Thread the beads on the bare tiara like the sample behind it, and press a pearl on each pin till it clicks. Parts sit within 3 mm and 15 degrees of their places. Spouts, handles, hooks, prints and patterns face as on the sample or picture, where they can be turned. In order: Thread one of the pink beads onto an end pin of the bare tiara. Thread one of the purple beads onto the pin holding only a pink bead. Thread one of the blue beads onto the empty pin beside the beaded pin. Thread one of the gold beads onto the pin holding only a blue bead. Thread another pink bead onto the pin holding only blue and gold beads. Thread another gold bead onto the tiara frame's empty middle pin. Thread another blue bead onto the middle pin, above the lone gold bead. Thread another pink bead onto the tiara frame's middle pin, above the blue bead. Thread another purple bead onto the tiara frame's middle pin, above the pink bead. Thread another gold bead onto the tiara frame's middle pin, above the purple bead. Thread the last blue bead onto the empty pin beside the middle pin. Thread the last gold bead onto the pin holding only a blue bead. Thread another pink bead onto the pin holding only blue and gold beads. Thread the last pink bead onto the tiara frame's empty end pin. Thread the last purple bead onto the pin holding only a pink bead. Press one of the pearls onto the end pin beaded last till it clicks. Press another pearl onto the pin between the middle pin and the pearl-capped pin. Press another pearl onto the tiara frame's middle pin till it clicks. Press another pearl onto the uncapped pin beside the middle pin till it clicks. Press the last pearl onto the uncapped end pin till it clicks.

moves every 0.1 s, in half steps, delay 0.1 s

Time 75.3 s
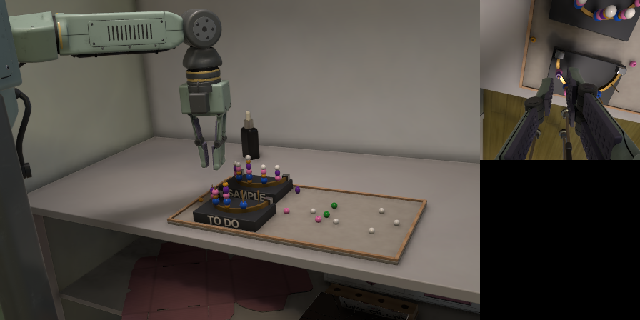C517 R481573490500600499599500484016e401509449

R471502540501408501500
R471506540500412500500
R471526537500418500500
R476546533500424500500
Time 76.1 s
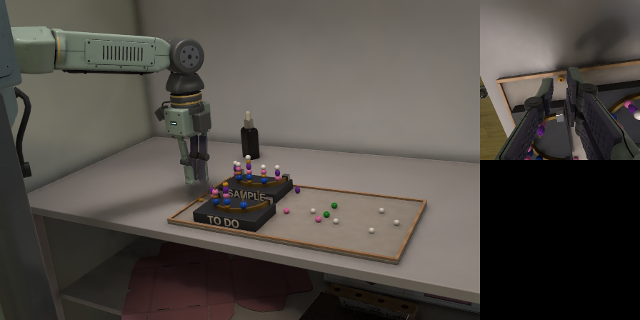C517 R470589504500600500556500583016e400513450

R497522503500488500500
hold
hold
hold
R507502510
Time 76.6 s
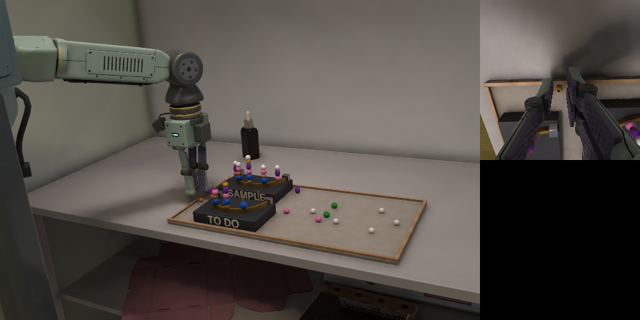C517 R470592505500600500552500586016e400514450

R512504522
R509512516
R503518506
R500516500
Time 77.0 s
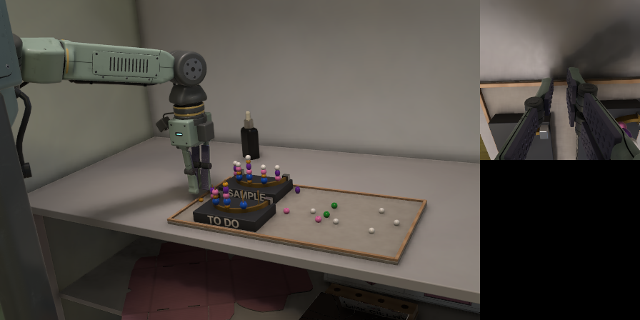C517 R471593508500600499552500585016e402516452

R500508500
R503504497
R504502496
R507500496
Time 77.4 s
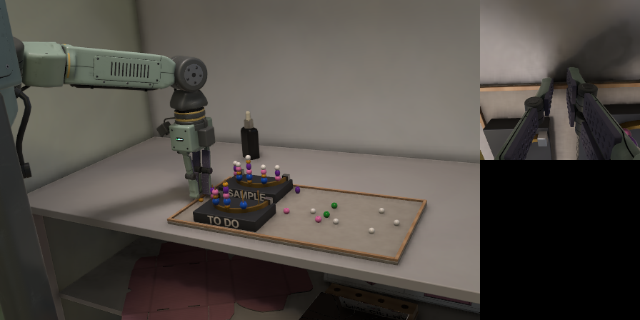C517 R471596508500600500552500585016e402517452

R509500495
R510500493
R510500493
R510500493
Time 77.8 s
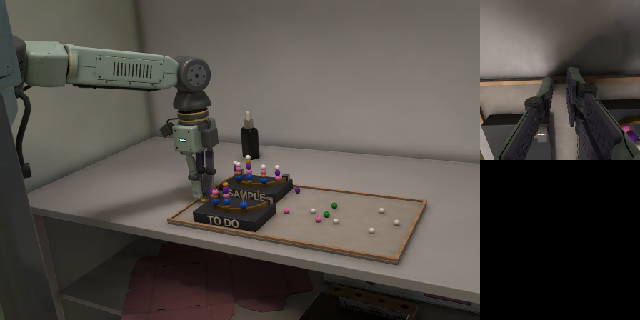C517 R474596506500600500552500585016e404517452

R509498495
R504490499
R501484499
R503482489500504500500
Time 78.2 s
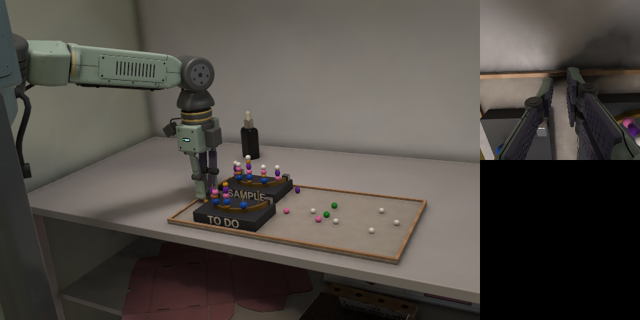C517 R475594505500600500552500585016e404516452

R508486479500508500500
R510492475500508500500
R508498476500506500500
R505500485500504500500
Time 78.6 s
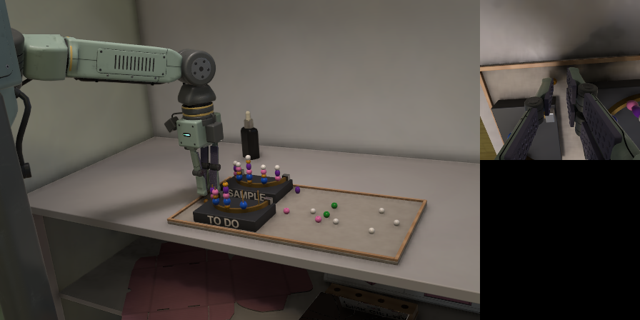C517 R477592501500600500556500583016e403514451

hold
hold
hold
R500504497
R499506496
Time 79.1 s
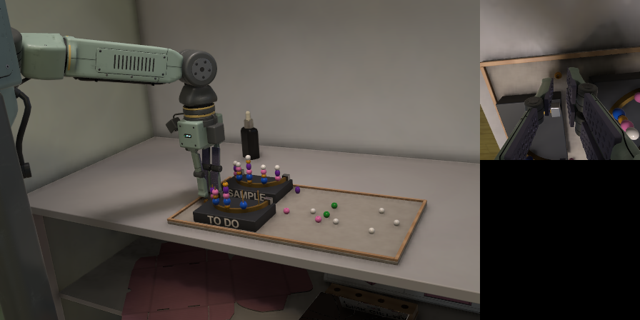C517 R477592500500600500557500582016e403514451

R500510497
R500512500
R500518500
R500520500
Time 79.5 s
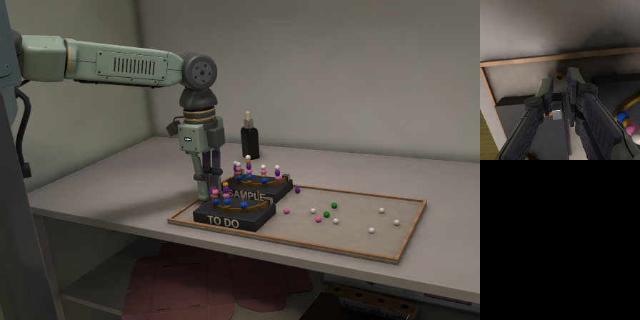C517 R477594499500600500557500582016e403514451

R501514499
R500508500
hold
hold
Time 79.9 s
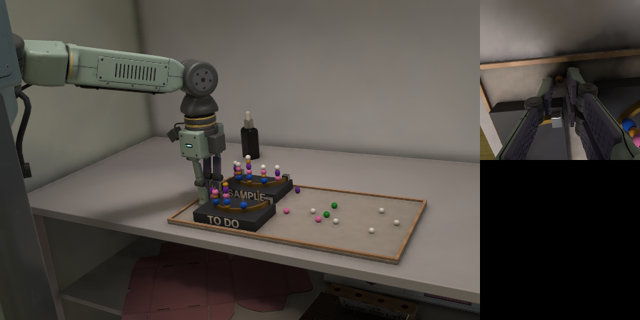C517 R477597499500600500557500582016e403516452

R500500500500500500492
hold
hold
hold
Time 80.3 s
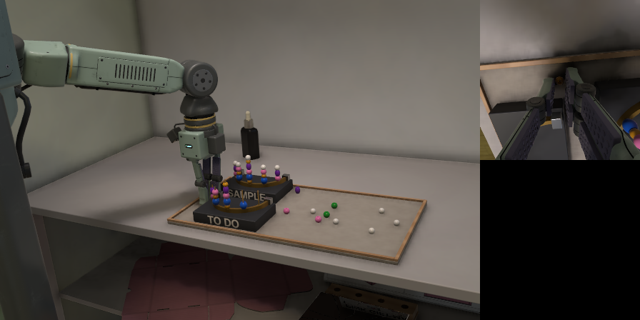C517 R477597499500600500557500582010e403516452

R500498500
R500484500
R500466500
R502442496
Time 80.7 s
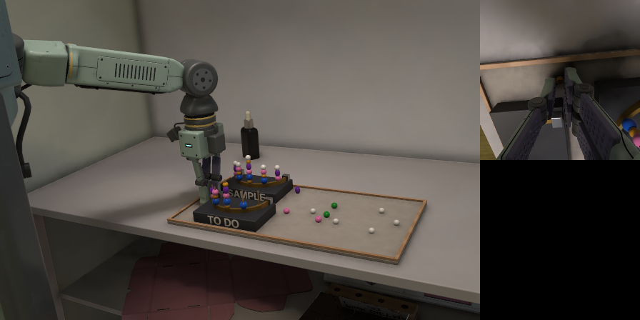C517 R477596499500600500557500582010e403515452

R506424492500502500500
R520418474500504500500
R535424452500506500500e505476493
R549444432500508500500e508494500
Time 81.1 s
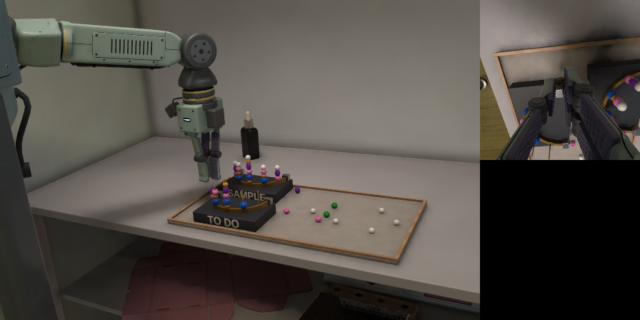C517 R479581497500600500558500581010e403508449

R555468424499510501500e517496504
R558486421499510501500e525490504
R555498424500510500500
R544512439499508499500
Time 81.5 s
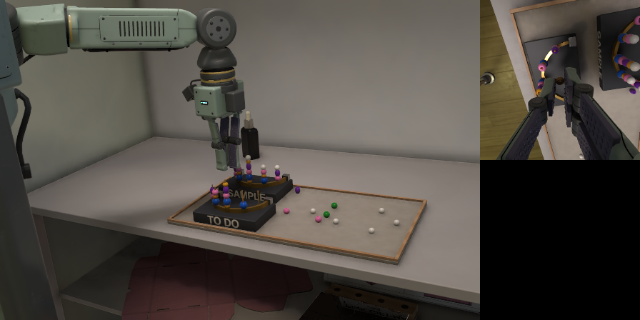C517 R490573481500600500563500577010e406506449

R532522455
R514530479500502500500
R505530493500502500500
R500522500
